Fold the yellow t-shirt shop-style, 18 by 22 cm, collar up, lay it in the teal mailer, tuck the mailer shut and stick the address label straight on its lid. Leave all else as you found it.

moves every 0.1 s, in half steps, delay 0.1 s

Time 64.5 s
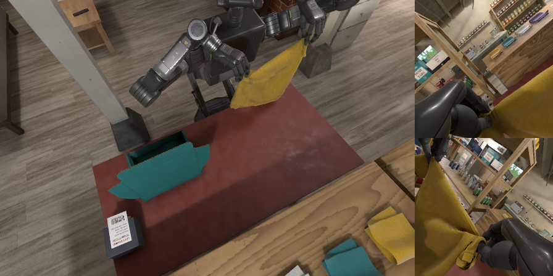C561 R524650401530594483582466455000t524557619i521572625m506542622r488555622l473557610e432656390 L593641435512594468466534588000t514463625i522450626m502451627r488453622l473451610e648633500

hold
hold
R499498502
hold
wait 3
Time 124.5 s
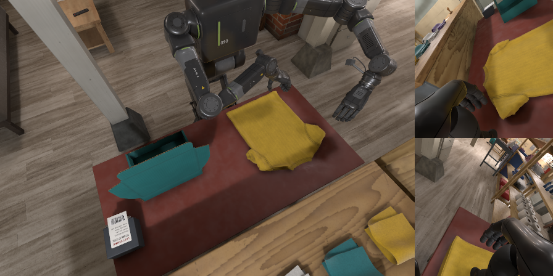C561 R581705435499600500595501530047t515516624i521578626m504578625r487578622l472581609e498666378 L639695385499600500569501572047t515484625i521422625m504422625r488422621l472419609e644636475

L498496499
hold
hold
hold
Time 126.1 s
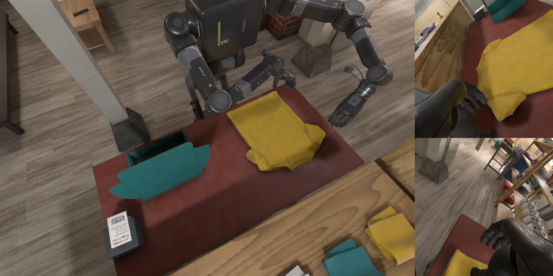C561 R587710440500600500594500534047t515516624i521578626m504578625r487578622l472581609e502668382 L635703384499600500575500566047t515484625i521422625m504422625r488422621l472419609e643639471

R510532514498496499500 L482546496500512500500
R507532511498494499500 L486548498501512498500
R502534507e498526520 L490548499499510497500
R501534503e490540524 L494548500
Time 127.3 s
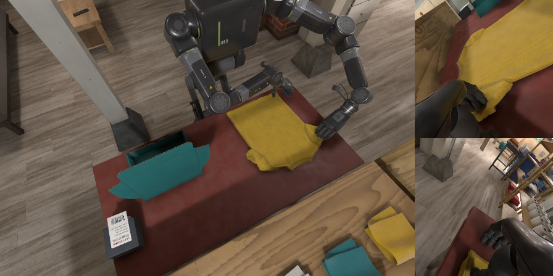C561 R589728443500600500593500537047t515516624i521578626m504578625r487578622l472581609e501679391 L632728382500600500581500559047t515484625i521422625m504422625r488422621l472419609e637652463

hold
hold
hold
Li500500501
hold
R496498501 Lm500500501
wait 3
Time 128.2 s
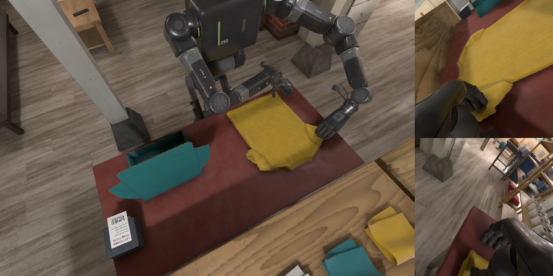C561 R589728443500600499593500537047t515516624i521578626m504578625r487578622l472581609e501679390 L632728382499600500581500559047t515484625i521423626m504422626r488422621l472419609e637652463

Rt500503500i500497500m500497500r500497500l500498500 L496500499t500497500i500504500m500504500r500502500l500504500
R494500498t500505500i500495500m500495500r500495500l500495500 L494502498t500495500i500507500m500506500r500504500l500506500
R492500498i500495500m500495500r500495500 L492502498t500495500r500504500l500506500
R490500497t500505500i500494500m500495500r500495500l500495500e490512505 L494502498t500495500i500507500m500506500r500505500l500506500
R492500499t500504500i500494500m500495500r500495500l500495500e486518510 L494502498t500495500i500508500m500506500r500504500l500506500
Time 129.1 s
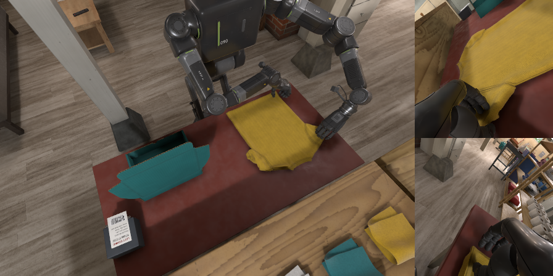C561 R587728442500600499593500538025t515525624i521564626m504567625r487567622l472569609e498682391 L630728381499600500581501559022t515473625i521437626m504436626r488431621l472433609e637652462

R490500497t500504500i500494500m500495500r500494500l500495500 L494502498t500495500i500508499m500506500r500504500l500505500
R492500498t500504500i500494500m500495500r500494500l500495500 L492502498r500504500l500504500
R492500498t500504500i500494500m500495500r500494500l500494500 L492502498t500497500i500505500m500504500r500504500l500504500
R492500498t500504500i500493499m500495500r500494500l500494500 L492502498t500496500i500505500m500505500r500504500l500505500
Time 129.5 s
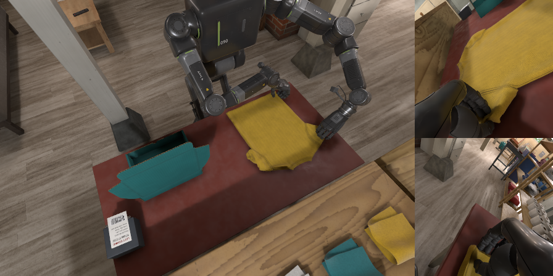C561 R586728442500600499593500537014t515530624i521558626m504561625r487559622l472563609e497682391 L629728380499600500581500559010t515469624i521445625m504442625r488436621l472439609e637652462

R490500497t500504500i500493499m500495500r500494500l501494500 L492502498t500495500i500505500m500505500r500504500
R490500497t500504501i500494500m500495500r500494500l501494500 L492502498i500505500m500505500r500504500l500505500
R492500498t500504500i500495500m500495500r500494500l500494500 Lt499495500i500505499m500505500r500504500l500505500
R494500500t500504500i500495499m500495500r500494500l500494500 L494502500t499493500i500504499m500505500r500504500l500505500
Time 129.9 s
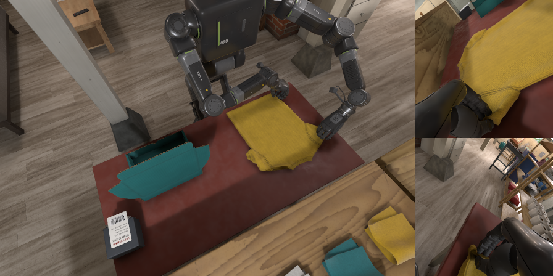C561 R584728441500600499593500537002t515536625i521551626m504555626r487552622l472555609e496683390 L628728380500600500581500559003t515467625i521450625m504448625r488441621l472445609e636652461

Rt500505500m500494500r500494499l500494500 Lt500492499m500505500r500504500l500505500
Rt500506500m500494500 Lt501490497i499504499m500502499r500506500l500505500
Rt500503499m500498499 L497502501t502476491i498512495m501507497r500510500
Rt502517494i499490496m500495497 Lt504464483i498519491m501510494
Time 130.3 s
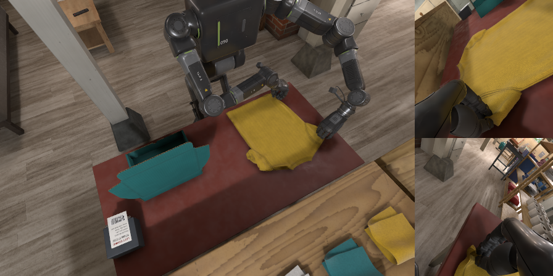C561 R584728441500600499593500537000t514536626i522550625m504550627r487547621l472550610e495683390 L628728379500600500581500559000t515465625i520451625m504450626r488448622l472450609e636652461

Rt504530487i498483493m501491495 Lt505460480i498521489m501511494
Rt505539481i497479490m501488494 Li499520490
R498500499
Lt505462481
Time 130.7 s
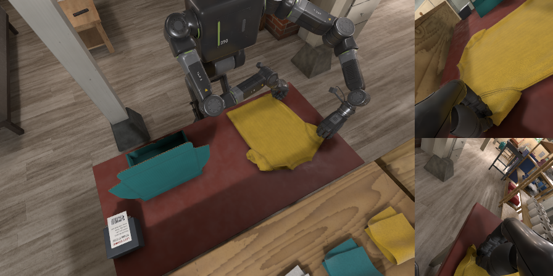C561 R584728441500600499593500537000t513537625i520549625m502549626r487547621l472549609e495683390 L628728379500600500581500559000t515464625i521451625m504452625r488453621l472451609e636652461

hold
hold
R498500499
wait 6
R496490499 L492482499
R492482498 L487464496e508476507
R491474495 L480450491e510470503
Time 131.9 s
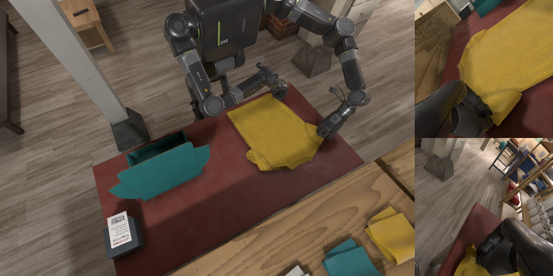C561 R584727441500600499593501537000t513538625i521549625m502549626r487547621l472549609e495682390 L627725379500600500581500559000t515463625i521450625m504452625r488453621l472451609e637650462

R487472496 L474450489e508472501
R485472495t506537481 L470452488
R483474494 L467454485
R482476492 L461458483
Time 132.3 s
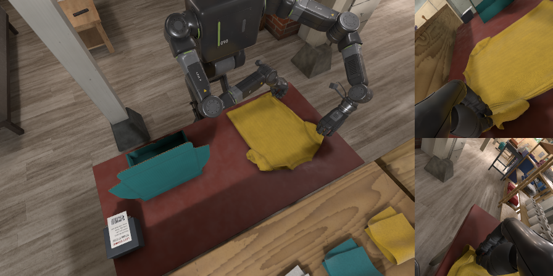C561 R581722440500600499593500537000t513538625i521549625m502549626r487547621l472549609e494681387 L622717377500600500581500559000t515463625i521450625m504452625r488453621l472451609e638646461

R479478493 L456462481
R478480491 L451466477
R476482490 L449472477
R474486489 L447478476
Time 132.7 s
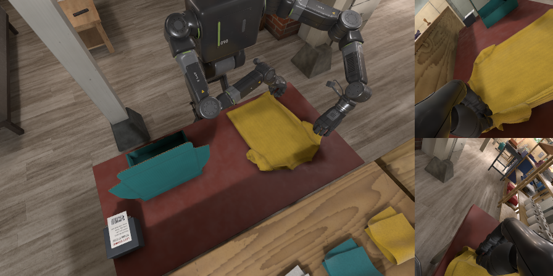C561 R578719438500600499593500537000t513538625i521549625m502549626r487547621l472549609e491680385 L614711373500600500581500559000t515463625i521450625m504452625r488453621l472451609e638643458

R475490492 L451484477e491488476
R483492494 L467490485
L483494494
hold
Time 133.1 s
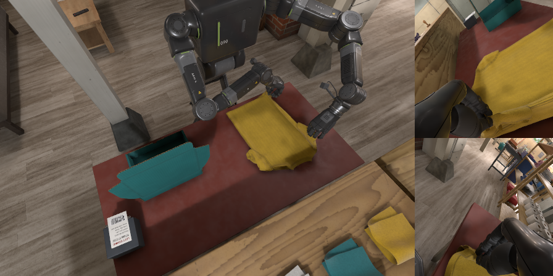C561 R574717436500600499593500537000t513538625i521549625m502549626r487547621l472549609e488679383 L607709369500600501581500559000t515463625i521450625m504452625r488453621l472451609e636641455

hold
hold
hold
hold
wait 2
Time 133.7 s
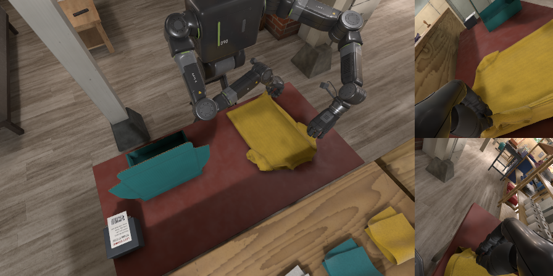C561 R575717436500600499593500537000t514539625i521549625m502549626r487547621l472549609e488679383 L607709369500600500581500559000t515463625i521450625m504452625r488453621l472451609e636641455

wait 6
R489500496 L482500492
R481500494 L465502484
R474502489 L452504480
R472502489 L450506479
R472506489 L452510478
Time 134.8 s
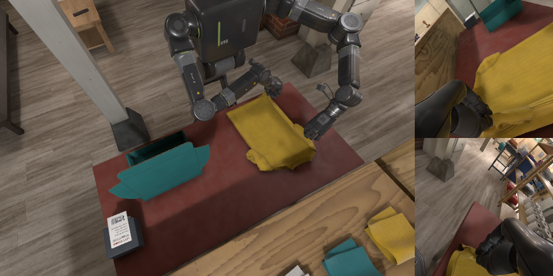C561 R571718435500600499593500537000t514539625i521549625m502549626r487547621l472549609e484679382 L601710367500600500581500559000t515463625i521450625m504452625r488453621l472451609e634642451

R474508489 L454516479
R474510489 L458520480
R476510490 L459526483e479510474
R478514491 L463534486
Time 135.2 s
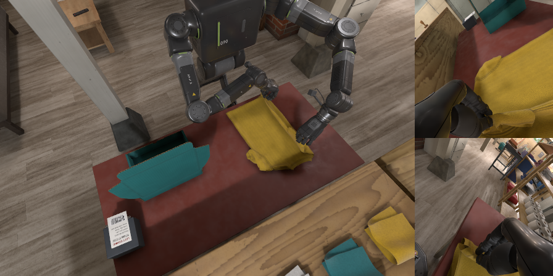C561 R567720433500600499593500538000t514539625i521549625m502549626r487547621l472549609e479680380 L593713362500600501581500559000t515463625i521450625m504452625r488453621l472451609e630645446

R479516493 L466538487498500499500
R481520494 L474542489
R485518495 L478538491
L487526496
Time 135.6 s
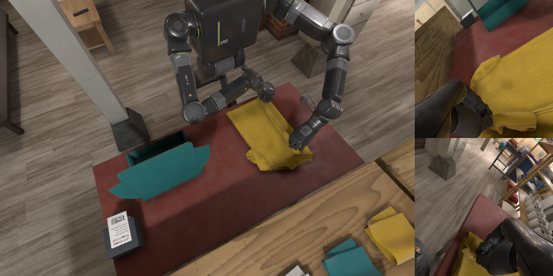C561 R563723431500600500593500538000t514539625i521549625m502549626r487547621l472549609e475680380 L587721360500600500581500559000t515463625i521450625m504452625r488453621l472451609e626649442

hold
R497498501
hold
hold
R496498499t505532485i498483492m503493496r500503501l499502500 L496498501t504467484i498517492m500506496r499497501l500497501
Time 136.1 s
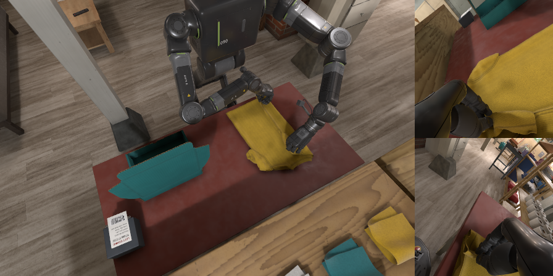C561 R563724431500600499593500537000t514539625i521550625m502549626r487547621l472549609e474681380 L586723359500600500581500559000t515463625i521450625m504452625r488453621l472451609e626650442

R494498498t503511495i500500499m502506499r499512502l496511502 L494498498t501487494i499500499m499492500r499489501l498488502
R492498498t501485500i500520501m502523500r499522501l499526501 L492498498t500512499i500482501m500475502r498470503l499476501
R492498498t501475500i499524500m501525501r500530501l501527500 L492498498t500522500i500474500m500472502r499469501l500476500
R492498498t501471500i499524499m501519499r501520499l503519498 L490498499t500528501i500473499m501479500r501480499
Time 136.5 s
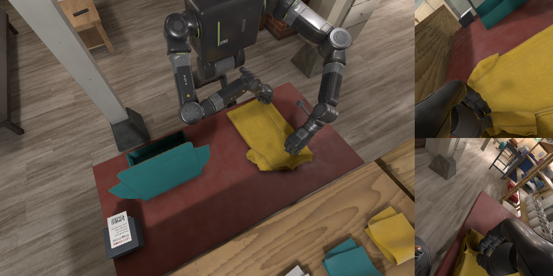C561 R562724430500600499593500537021t515530624i521564626m504567626r486567623l470571611e473680380 L585723359500600500581500559020t515470624i521436626m504432627r486429624l471430611e625650441

R492498498t500485500i500514499m500511499r501511499l502509498 L492498499t500516501i500485499m500490499l501491499
R492498498 L492498498t500505500i500495499l501494499
R492496498t500501500 L492494498t500499500i500501500
R492476499 L490474497
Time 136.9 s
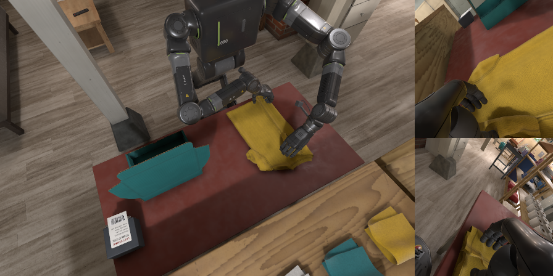C561 R560724430500600500593500537048t515515624i521578625m504578625r487578622l472580609e471680380 L584723358500600500581500559048t515485625i521422625m504422626r488422622l472420610e624650440

R492454498 L492454498e508470496
R492440498 L492438498
R492442498 L492440499
R494460500 L494460500
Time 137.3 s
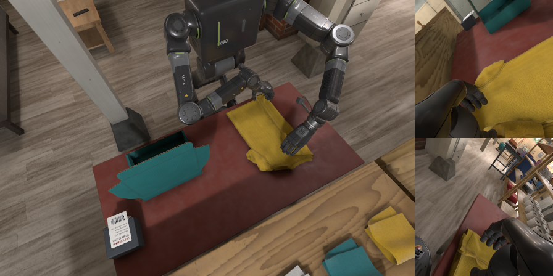C561 R559715429500600499593500537048t515516624i521578625m504578625r487578622l472580609e472677377 L583714357500600500581500559047t515484624i521422625m504422626r488422622l472420609e626644440

L497482501
hold
hold
hold
R480478489 L484478492500498500500
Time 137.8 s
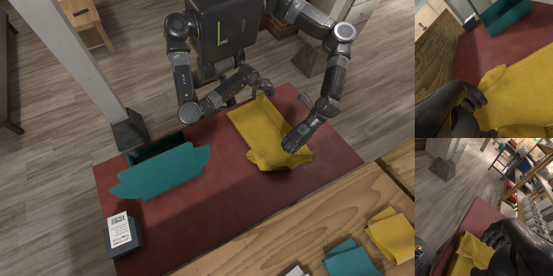C561 R559713429500600500593500537048t515516624i521578625m504578625r487578622l472580609e473676376 L583712357500600500581500559047t515484624i521422625m504422626r488422622l472420609e627643440

R463456477 L469456486
R445444467 L453442476500496500500
R438450465e438456471 L447446474e478466470
R430464462 L440462472500496500500e472472463
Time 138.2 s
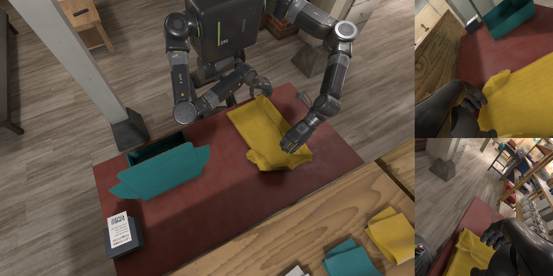C561 R554707425500600499593500537048t515516624i521578625m504578625r487578622l472580609e467672373 L578706355500600500580500560047t515484624i521422625m504422626r488422622l472420609e625640438

R426478461 L436476471500496500500
R421492459 L430492471500494500500
R419496459 L428494470500494500500
R418502461 L427498472
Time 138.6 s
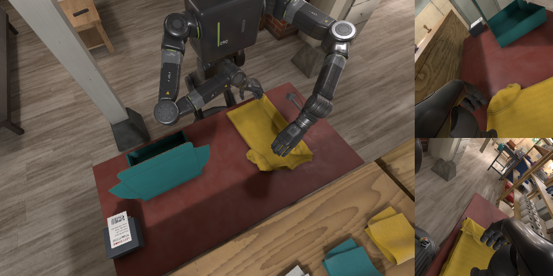C561 R538702417500600499593500537048t515516624i521578625m504578625r487578622l472580609e445663371 L565701348500600500578500563047t515484624i521422625m504422626r488422622l472420609e617636429

R420502461 L427498472498496499500e448494460
R425504465 L431498473498496499500e447492462
R435504468 L438496478498496499500
R458504482 L460498487
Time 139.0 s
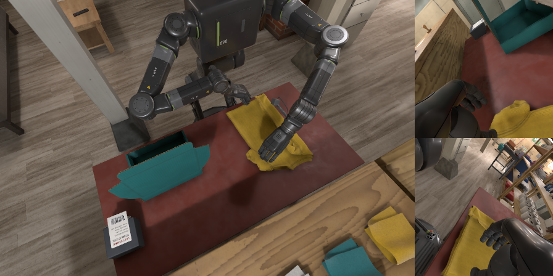C561 R523702409500600499593500537048t515516624i521578625m504578625r487578622l472580609e426656375 L551701343500600500576500565047t515484624i521422625m504422626r488422622l472420609e607635422

hold
R499500502
hold
hold
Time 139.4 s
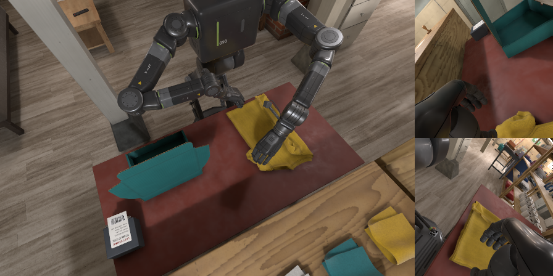C561 R519703407500600499593500538048t515516624i521578625m504578625r487578622l472580609e423655376 L547701341500600500576500565047t515484624i521422625m504422626r488422622l472420609e606635421

R499498502
hold
R501498504
hold
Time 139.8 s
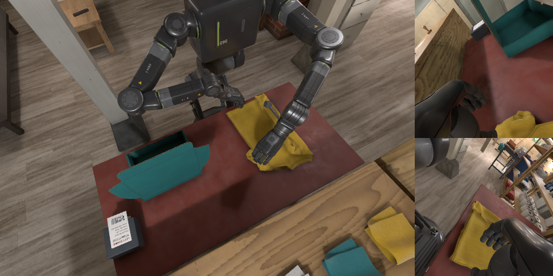C561 R519703407500600500593500537048t515516624i521578625m504578625r487578622l472580609e423655377 L547701341500600500576500565047t515484624i521422625m504422626r488422622l472420609e605635421

hold
hold
R501498503
hold
R501506504 L499504502
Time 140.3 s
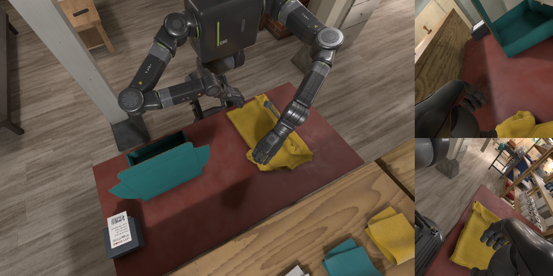C561 R519703407500600500593500537048t515516624i521578625m504578625r487578622l472580609e423655376 L547701341500600500576500565047t515484624i521422625m504422626r488422622l472420609e606635421

R500518506 L498520499500502500500
R501532509 L496534499500506500500
R501538509 L496542499500508500500
R501542509 L496546501500508500500
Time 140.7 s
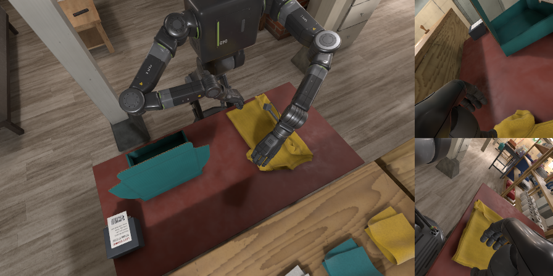C561 R519708408500600500593500537048t515516624i521578625m504578625r487578622l472580609e423657378 L547706341500600500578500563047t515484624i521422625m504422626r488422622l472420609e603640420

R501546511 L497550501500508500500
R499550508500500500500 L497552501
R500548506 L497552501500506500500
R499548504 L499550502e480530498
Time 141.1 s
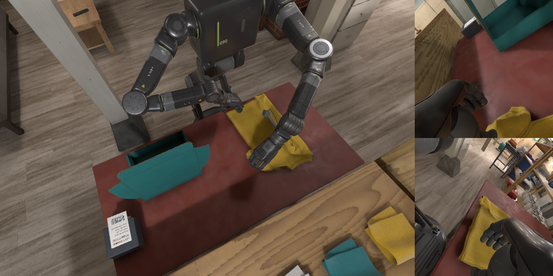C561 R519718409500600500593500537048t515516624i521578625m504578625r487578622l472580609e423662380 L546716340500600501580500560047t515484624i521422625m504422626r488422622l472420609e599647420

R501544503 L501548503e482528498
R501542503 L501544503e483526501
R501538503 L501544503e482528503
R501530503 L499530502
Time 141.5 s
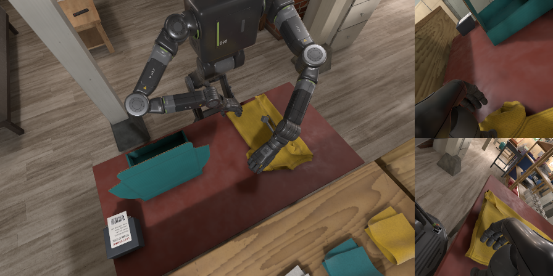C561 R519726409500600500593500537048t515516624i521578625m504578625r487578622l472580609e423665381 L546726340500600501581500559047t515484624i521422625m504422626r488422622l472420609e596653420

L499516502
hold
hold
hold
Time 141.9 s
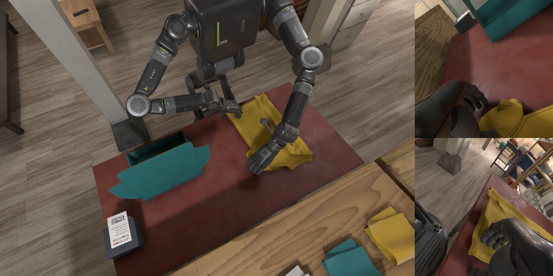C561 R519728409500600500593500537048t515516624i521578625m504578625r487578622l472580609e423666382 L546728340500600501581500559047t515484624i521422625m504422626r488422622l472420609e595654420

hold
L501498503
L503498503
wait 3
R503500503t500503500i500497500m500498500r500497500l500497500 L503498503t500497500i500503500m500503500r500503500l500502500
R505500504t500505500i500495500m500496500r500495500l500494500 L505500504t500495500i500505500m500506500r500506500l500504500
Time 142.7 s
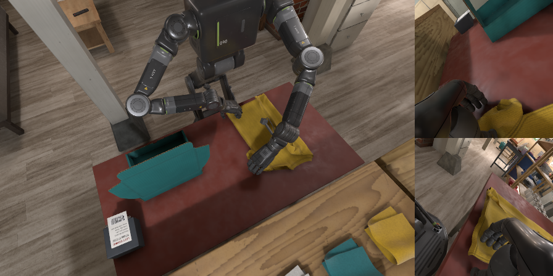C561 R519728409500600500593500537047t515516624i521578625m504578625r487578622l472580609e423666382 L546728340500600501581500559046t515484624i521423625m504422626r488422622l472420609e595654420

R507500504r500495500 L504500506t500495500l500504500
R507500504t500504500i500495500m500496500r500494500l500494500 L504500506t500495500i500505500m500506500r500506500l500504500
R505500504t500504500i500495500m500496500r500494500l500495500 L504498506t500496500i500505500m500506500r500506500l500505500
R505500504i500495500m500496500r500494500l500495500 L504498506t500496500i500505500m500506500r500506500l500505500
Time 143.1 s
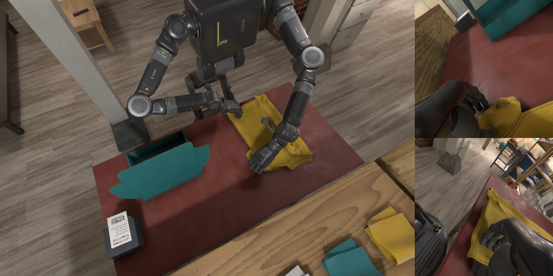C561 R520728410500600500593500537036t515521624i521572625m504573625r487570622l472572609e424667382 L547728341500600501581499559034t515479625i521429625m504430626r488430622l472425609e596654420

R505500504t500503500i500495500m500496500r500494500l500495500 L504498506t500495500i500505500m500506500r500506500l500505500
R505500504t500504500i500495500m500496500r500494500l500495500 L504500506t500495500i500505500m500506500r500506500l500505500
R505500504i500495500m500496501r500494500l501495500 L505500504t500495500i500505500m500506500r500506500l500505500
R505500504t500504500i500495500m500496501r500494500l501495500 L505500504t500494500i500505500m500506500r500506500l500505500
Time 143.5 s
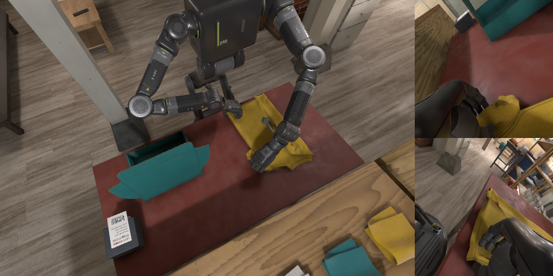C561 R521728410500600500593500537027t515525624i521567625m504568625r487563622l472566609e425667381 L548728342500600500581499559023t515474625i521435625m504437626r488437622l472432609e597654421

R505500504t500504500i500495500m500496500r500494500l500495500 L504498506t500494500i500505500m500506500r500506499l501506500
R505500504t500504500i500495500m500495500r500494500l500495500 L504500506t500494500i500505500m500506500r500506499l501506500
Rt500504500i500495500m500495500r500494500l500495500 L504500506t500494500i500505500m500506500r500506500l500506500
R505500504t500504500i500494500m500495500r500494500l500495500 L505500504t500493500i500505500m500506500l500505500
